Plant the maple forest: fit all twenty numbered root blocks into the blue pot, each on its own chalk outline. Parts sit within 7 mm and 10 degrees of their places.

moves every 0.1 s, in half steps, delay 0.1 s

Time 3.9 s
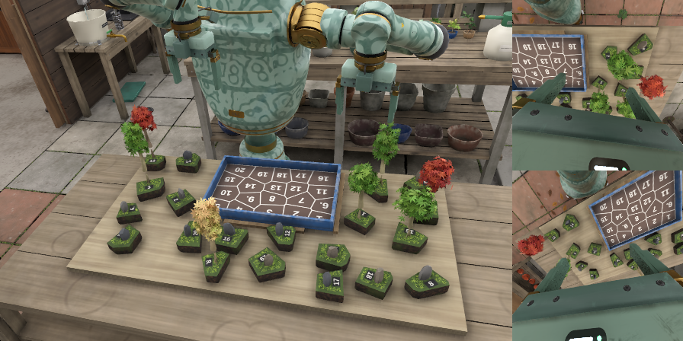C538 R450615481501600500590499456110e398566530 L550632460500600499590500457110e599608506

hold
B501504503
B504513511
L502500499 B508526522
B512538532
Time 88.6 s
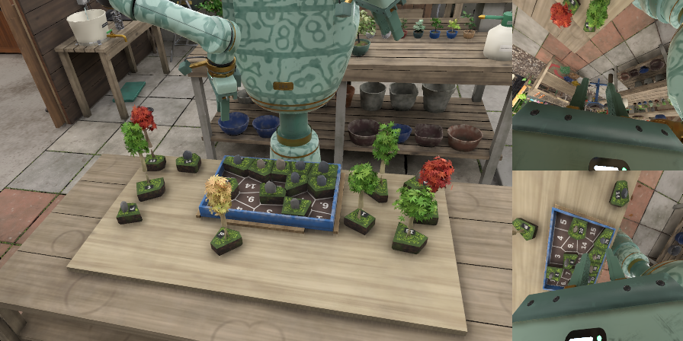C538 R465636480493599516471483594030e408557499 L564588469544588520460500591032e607526482

R574500553528528446500e471520519
R580488546527534444500e469522521
R584474534528544441500e467522526
R581464520531552443500e468526528
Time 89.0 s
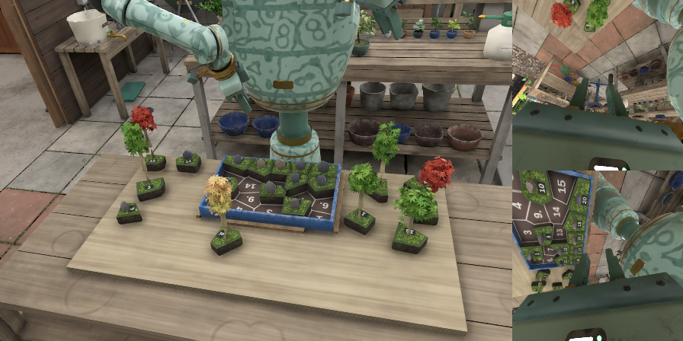C538 R481636490535589531483474595030e402560502 L564588469544588520460500591032e607526482

R575450497529560443500e466524529
R565446475530568447500e466522531 Le500498500
R549450453533576450500e465528533
R527454433535582456500e468528535
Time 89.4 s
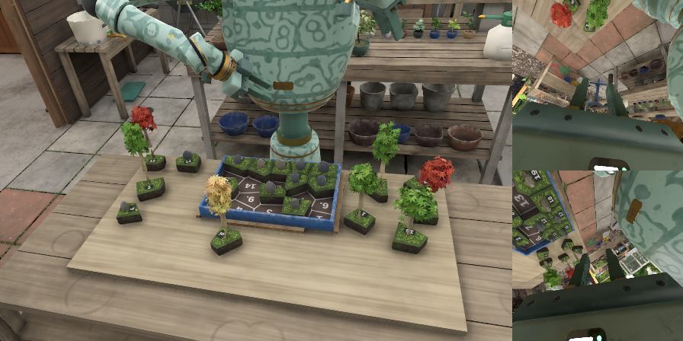C538 R495626488577561521511455588030e396565508 L564588469544588520460500591032e607526482

R502466416535588462500e468522537
R476482407538590470500e469524538
R449504403541592477500e470526540
R426526410543592483500
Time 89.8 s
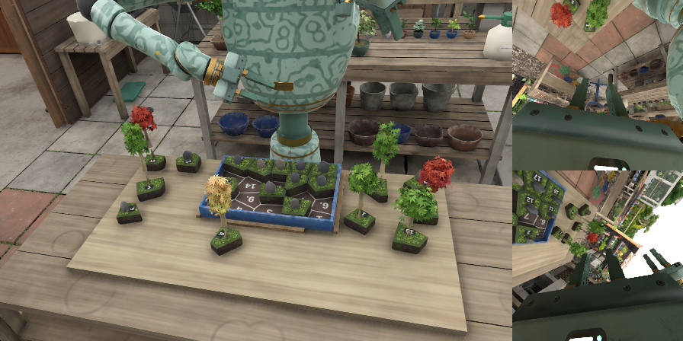C538 R494621470590539480544428555030e389569515 L564588469544588520459500591032e607526482

R406550427545592490500e472520542
R391570449550588497500e476518540
R379586475553582505500e480516539
R377592501555576510500e480514539
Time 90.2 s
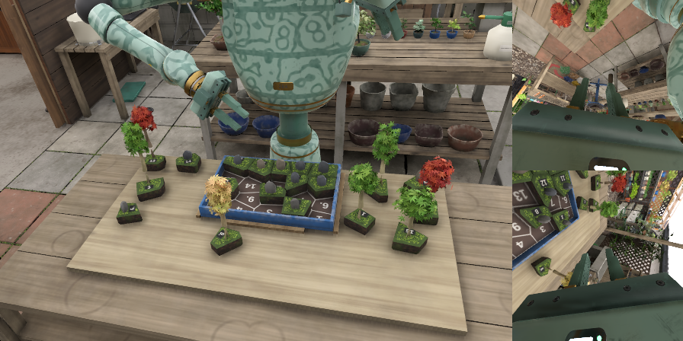C538 R474633457567549444556417494030e384574523 L564587469544588520459500591032e606526482

R379598530556570514500e482514538
R386596555557564516500e487514534
R396588573555556517500e487512534
R410578587555548517500e488510532
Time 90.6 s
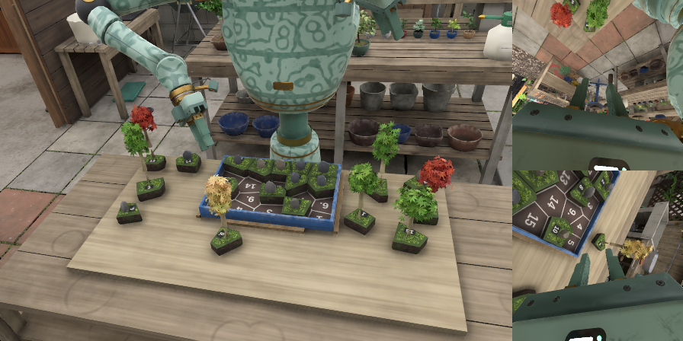C538 R450652464532577444546436439030e380576531 L564587469544588520459500591032e606526482

R421566596552540516500e492506526
R433554600550534516500e492504524
R445542598545528514500e495504521
R456532592541522513500e493504522
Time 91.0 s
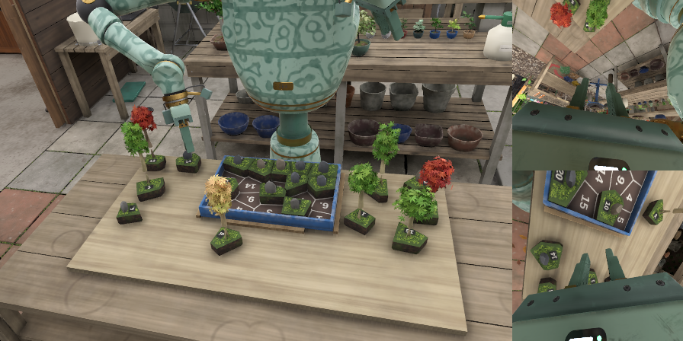C538 R434665484511595470530468410030e378578538 L564588469544588520460500591032e607526482

R465522582536518511500e495502517
R476514570531514508500e499502509
R481510555525510506500e498500507
R487506541518508504500e498502507
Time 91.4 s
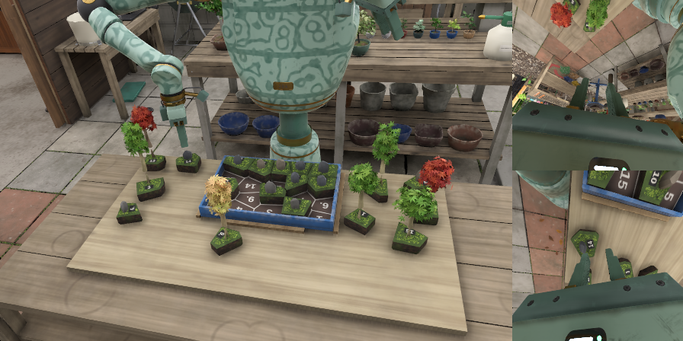C538 R428670500502600493520492402030e377579542 L564587469544588520460500591032e606526482

R492502526511504502500e498502507
R496500514
R499500503503500501500
R500500500
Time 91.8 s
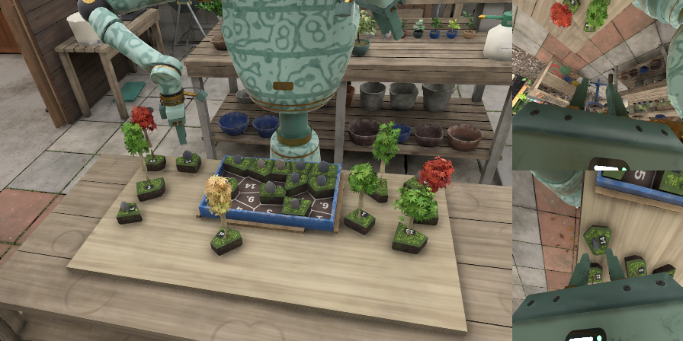C538 R426670505501600500518500402030e376579543 L564587469544587520460500591032e606526482

hold
R500498500500500500510
R500506500 L503508501
R499518503 L508522499500500500508
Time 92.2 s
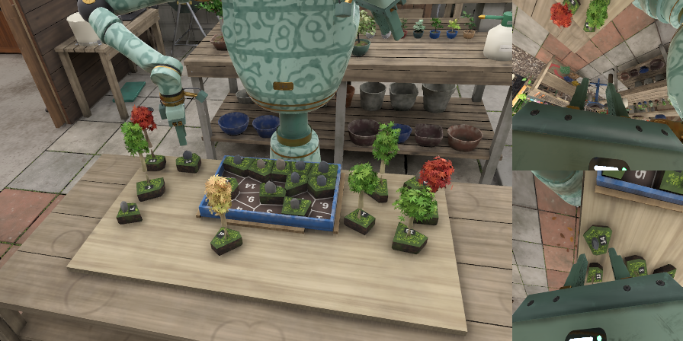C538 R426670505500600500518500402040e376579543 L564588469544588520460500591032e606526482

R499526503 L516542497499500503500
R499526503 L522564496498498507500
R500518500 L528582496496496512500
L532596495493494515500
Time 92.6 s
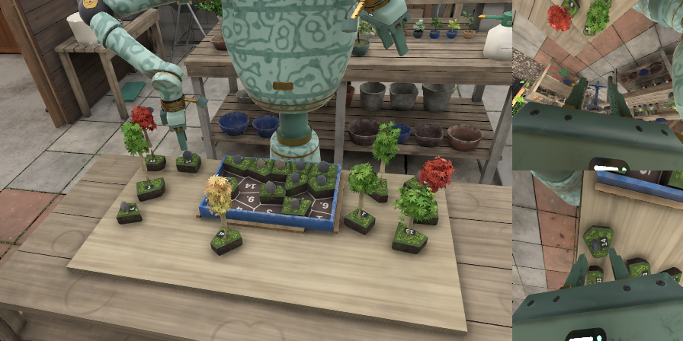C538 R426675505500600501518500402040e377581541 L568598469541589519458500591040e610532481

L534600494491494518500
L534602494491494518500e562588514
L534600494493494517500e560590521
L534600494491494518500e558588533
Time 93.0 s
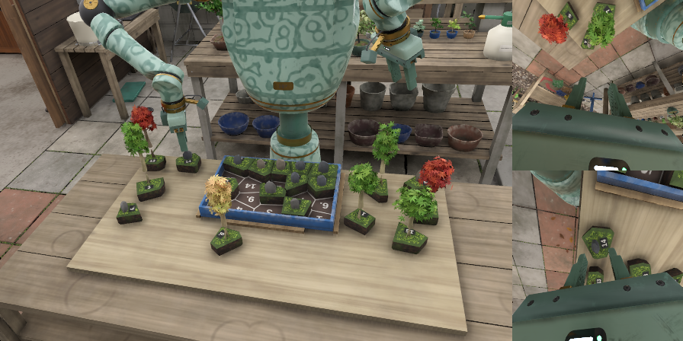C538 R426676505500600500518500402040e377582541 L575619467530594516454499589040e622548482

L534600494491494518500e549578538
L535600496491494518500e545572544
Re500500500 L532600495491494516500e539562546
L532600495489494517500e530550544
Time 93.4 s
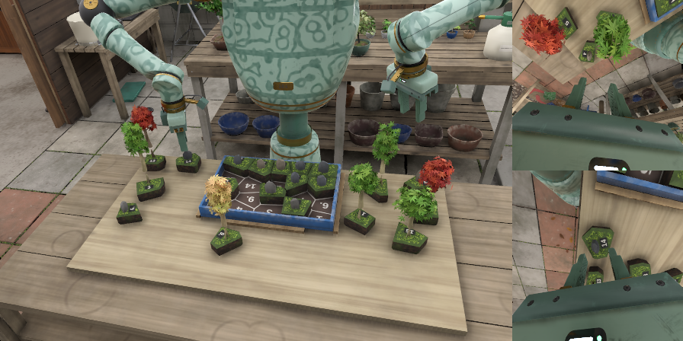C538 R426676505500600500518500402040e377582541 L582641466517598512450498586040e633564489

L532600495489494517500e525538540
L530600496490494519500e520536538
L528596496491494516500
L526586495490494514500
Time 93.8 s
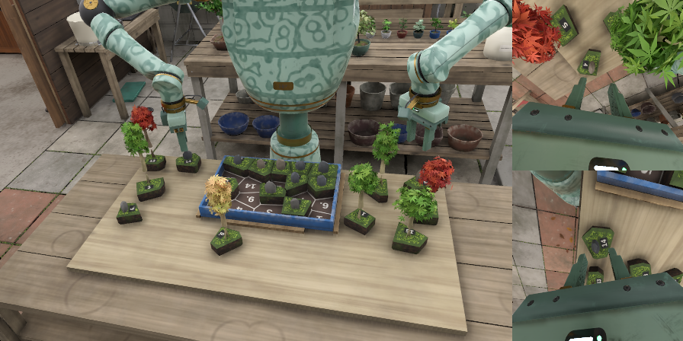C538 R426676505500600500518500402040e377582541 L589662465505600506446498584040e638574497

L518566496493496511500
L512546498496498508500
L508526497
hold
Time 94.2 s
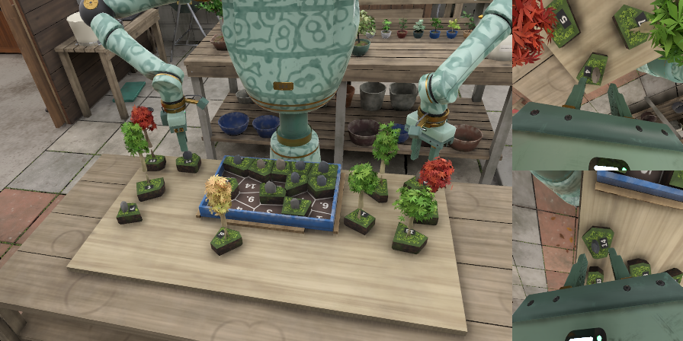C538 R426676505500600500518500402040e377582541 L593675464499600502444498583040e639577499

L500500500498500501500
hold
hold
R499508504
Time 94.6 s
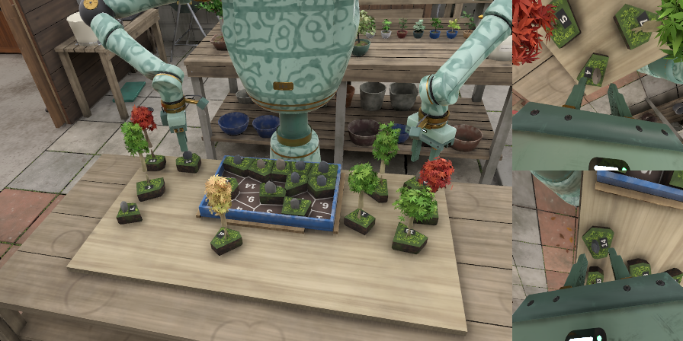C538 R426676505500600500518500402040e377582541 L593675464499600501444498583040e639578499

R500518506500502500500
R500528506
R499536504e504524499
R501536502e505530502
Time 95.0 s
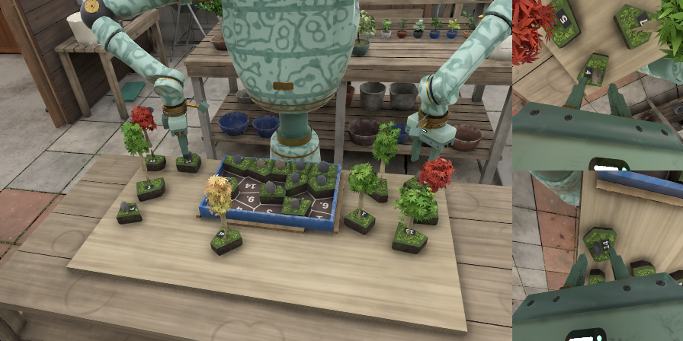C538 R426680506500600500517500401040e377583541 L593675464499600501444498583040e639578499

R500532500e505528502
R500524500
R501516502
R500506500
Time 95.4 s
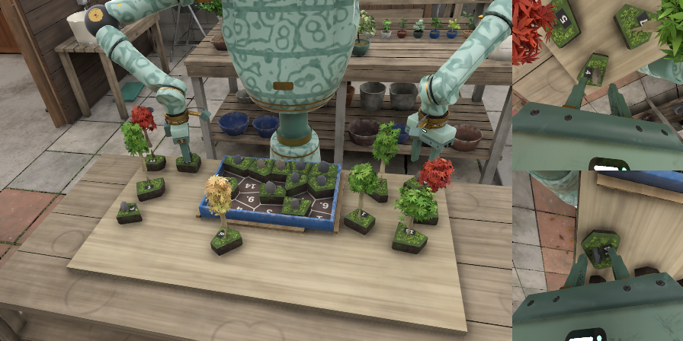C538 R426686506500600501517501401040e379589541 L593675464499600501444498583040e639578499

R500502500
R500500500499500498460
hold
hold
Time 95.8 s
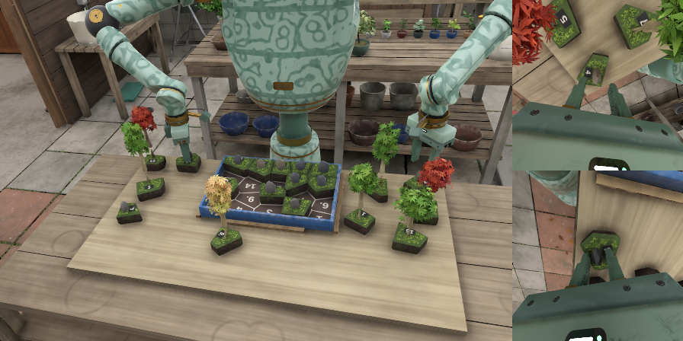C538 R425687506501600500517500401016e379589540 L593675464499600501444498583040e639578499

hold
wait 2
R500484500
R500466500500494500500
R502452499500472500500
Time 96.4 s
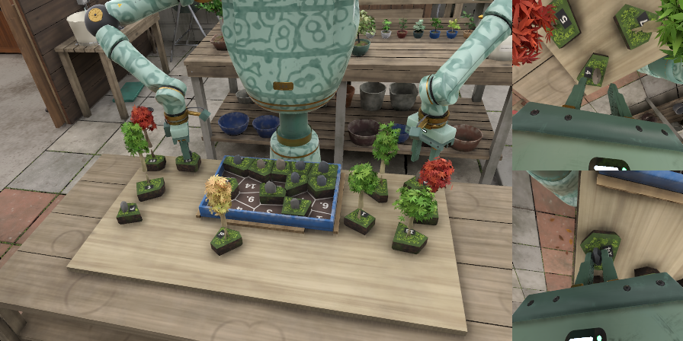C538 R426685506501600500517500401016e378589541 L593675464499600501444498583040e639578499

R507448495501450502500
R517446488501434502500
R527446480500426500500
R536452475500424500500
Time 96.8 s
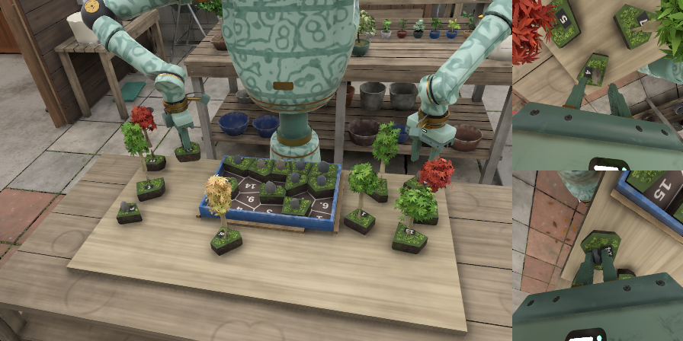C538 R428674504500600501552500415016e377584542 L593675464499600501444498583040e639578499

R541458471500424500500e516482448
R546466467500422500500
R547470464498422501500
R549474464498424501500
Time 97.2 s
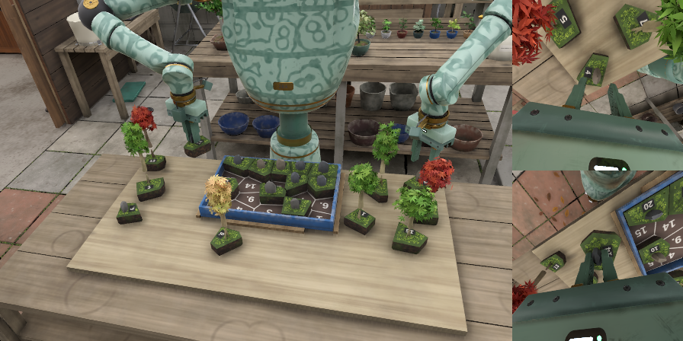C538 R437666498500600501590500456016e380581532 L593675464499600501444498583040e639578499

R551478465500424500500
R553482462500424500500
R553486462498424501500
R553492464498422501500
